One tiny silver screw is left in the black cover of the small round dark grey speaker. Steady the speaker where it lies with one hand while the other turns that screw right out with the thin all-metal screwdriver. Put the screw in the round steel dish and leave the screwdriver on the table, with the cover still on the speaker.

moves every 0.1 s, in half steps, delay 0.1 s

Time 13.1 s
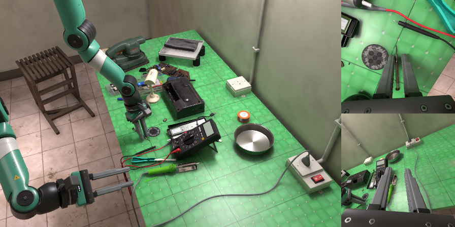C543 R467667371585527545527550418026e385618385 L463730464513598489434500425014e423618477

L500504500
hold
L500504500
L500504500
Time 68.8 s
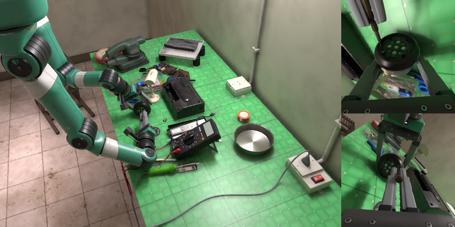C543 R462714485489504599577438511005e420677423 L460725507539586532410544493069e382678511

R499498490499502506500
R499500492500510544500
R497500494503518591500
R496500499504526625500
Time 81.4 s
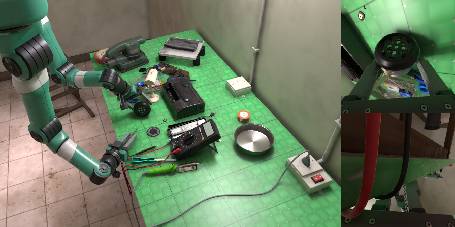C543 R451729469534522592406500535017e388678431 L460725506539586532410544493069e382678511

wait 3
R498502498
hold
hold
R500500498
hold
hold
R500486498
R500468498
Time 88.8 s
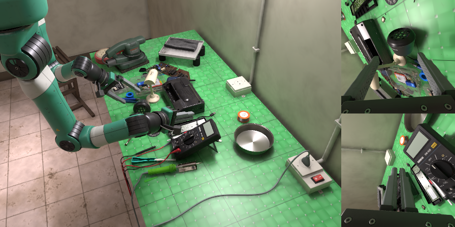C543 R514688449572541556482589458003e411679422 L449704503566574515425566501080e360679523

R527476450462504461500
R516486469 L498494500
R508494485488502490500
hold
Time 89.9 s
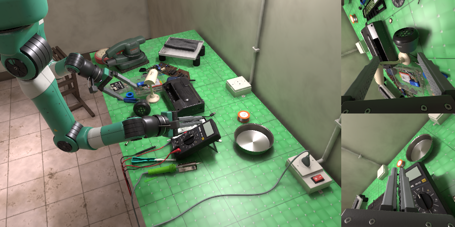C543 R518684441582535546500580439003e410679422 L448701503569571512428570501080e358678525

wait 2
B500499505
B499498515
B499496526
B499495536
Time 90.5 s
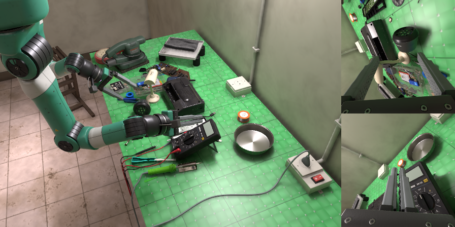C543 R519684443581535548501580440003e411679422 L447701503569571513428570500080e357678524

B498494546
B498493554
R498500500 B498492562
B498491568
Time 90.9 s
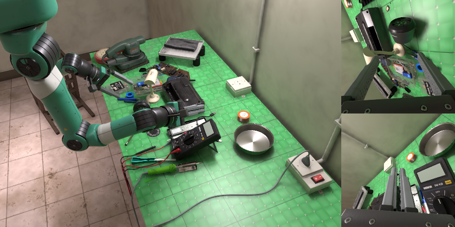C543 R522684460573535559511580440003e420679424 L442701509566571524429570489080e348678514

B497490574
B497489578
B497489580
B498489580
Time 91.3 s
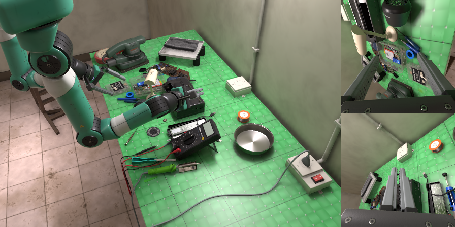C543 R521684483560535572522580444003e428679427 L434701516560571536432570476080e342678504

B498489580
B497490578
B497490575
B498491570
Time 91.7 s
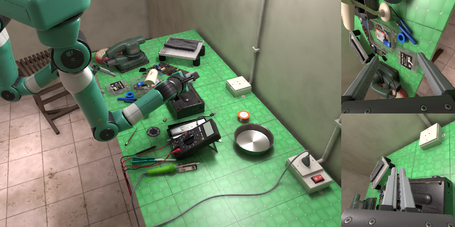C543 R516684510541535584535580450003e437679433 L423701521550571549440570460080e336678488

B498491563
B498492556
B498494547
B499495538
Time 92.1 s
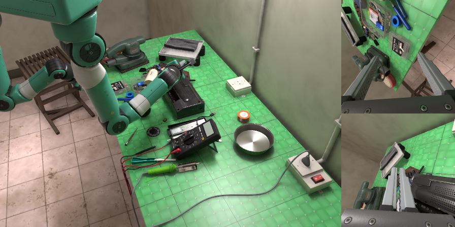C543 R506684531524535591544580458003e444679440 L413701523540571558449570450080e334678474

B499496528
B499498518
hold
hold
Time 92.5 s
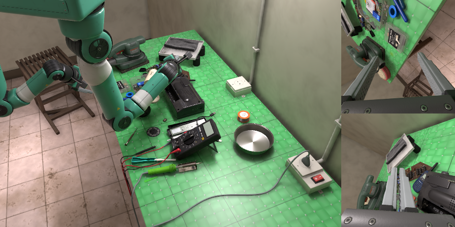C543 R500684539516535592547580462003e447679444 L408701524534571561454570445080e334678468

hold
hold
hold
hold
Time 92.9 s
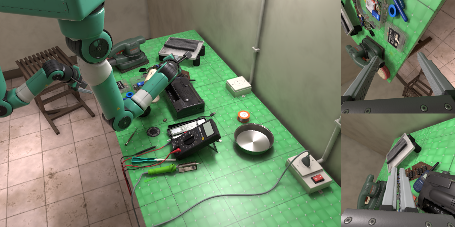C543 R500684539516535592547580462003e447679444 L408701524534571561454570445080e334678468

R517506493495500497500
R538512484491502491500
R577524471483504480500
R609534456476504473500
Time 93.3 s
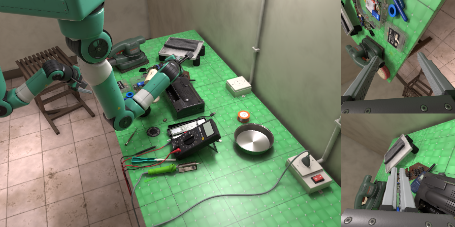C543 R503685538517537591549577460003e448679444 L408701524534571561454570445080e334678468

R635540438469504468500
R645544423465504467500
R645542409463504467500
R641540399461504469500
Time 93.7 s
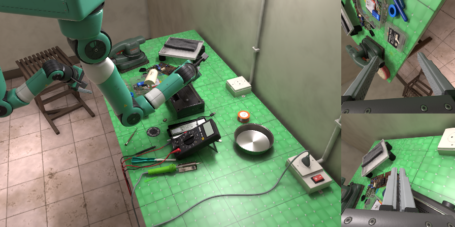C543 R527693527527549583562557446003e459677448 L408701524534571561454570445080e334678468

R634536388460502473500
R628532379460500475500
R619528370461498479500
R609524361461498481500
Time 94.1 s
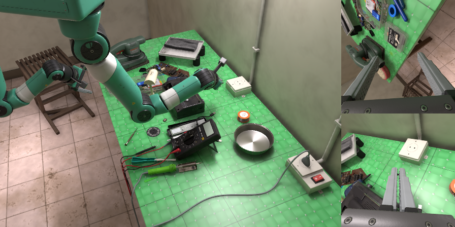C543 R548698508535561571568535436003e470673447 L408701524534571561454570445080e334678467

R598518355462496485500
R589516348462496487500
R578512341462494491500
R568510337465492493500
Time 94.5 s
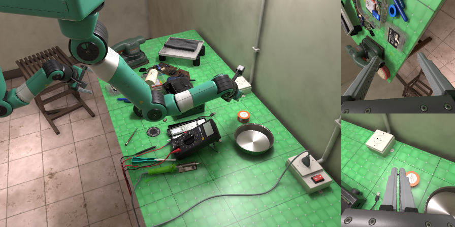C543 R563701484538572558572516433003e481668442 L408701524534571561454570445080e334678467

R555508333465492495500
R543514336467492497500
R530552368475494497500
R519592408482496501500
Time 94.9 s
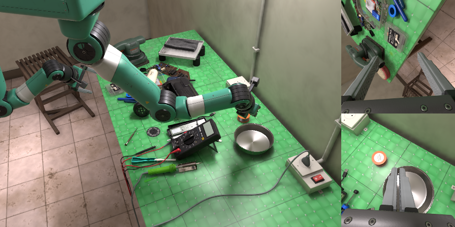C543 R571704458538580547576503435003e489662434 L408701524534571561454570445080e334678468

R509610450
R503602477
R501578492498500498500
R500556498
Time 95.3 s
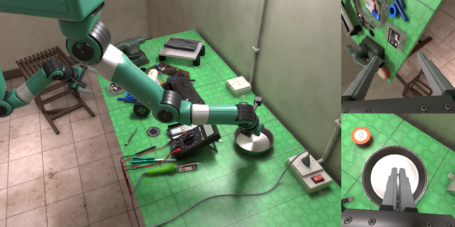C543 R573720452537582544577501436003e491660432 L408701524534571561454570445080e334678468

R500536500
R500522502
R500512502
hold
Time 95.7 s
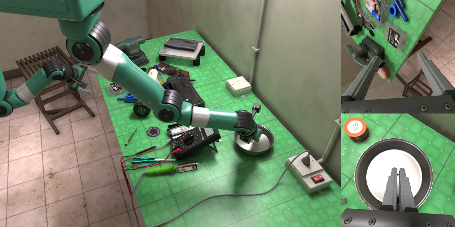C543 R573725452537582544577500436003e492659432 L408701524534571561454570445080e334678468

R500502500
hold
hold
R500502500500500500514
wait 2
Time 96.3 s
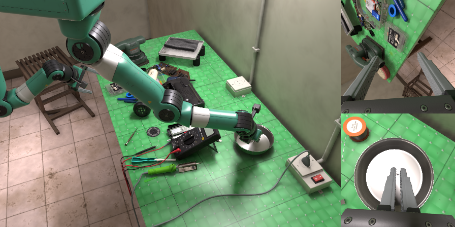C543 R573725452537582544577500436015e492659432 L408701524534571561454570445080e334678468

hold
hold
hold
R500496500
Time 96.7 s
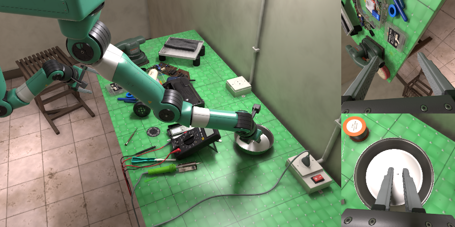C543 R573725452537582544577500436017e492659432 L408701524534571561454570445080e334678468

R500484500
R500466500
R500434500
R502404500499500494522
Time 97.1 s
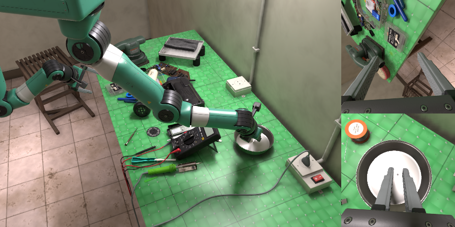C543 R573720452537582544576500436017e491660432 L408701524534571561454570445080e334678468

R506382499497500480500
R508376499495500464500
R504396499495500462500
R500422502495500466500
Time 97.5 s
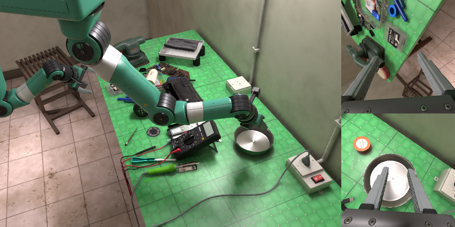C543 R574704452547578542576490435039e487663432 L408701524534571562454570445080e334678468

R500454502
hold
R502490500501498496500
hold
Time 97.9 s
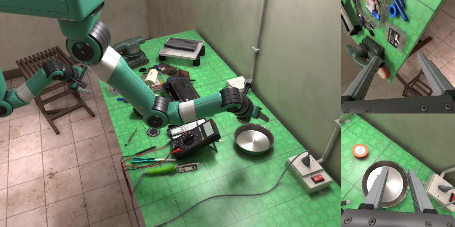C543 R574696452555572541574480436039e482667433 L408701524534571562454570445080e334678468

hold
R500500500
hold
hold
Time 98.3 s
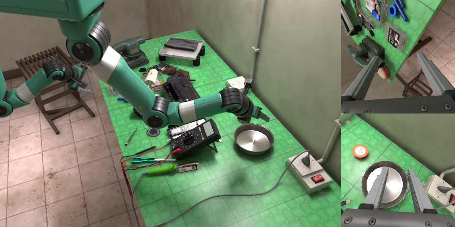C543 R574696452555572542574480436039e482667433 L408701524534571561454570445080e334678468

hold
hold
hold
hold
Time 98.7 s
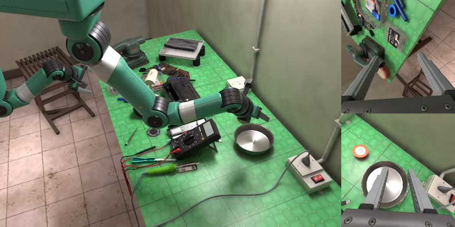C543 R574696452555572542574480436039e482667433 L408701524534571561454570445080e334678468

hold
hold
hold
hold
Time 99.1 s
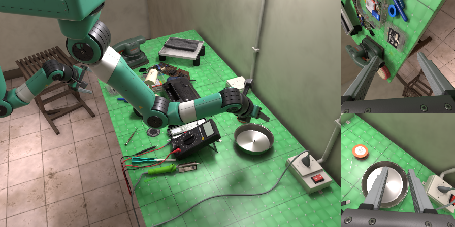C543 R574696452555572542574480436039e482667433 L408701524534571561454570445080e334678468

done
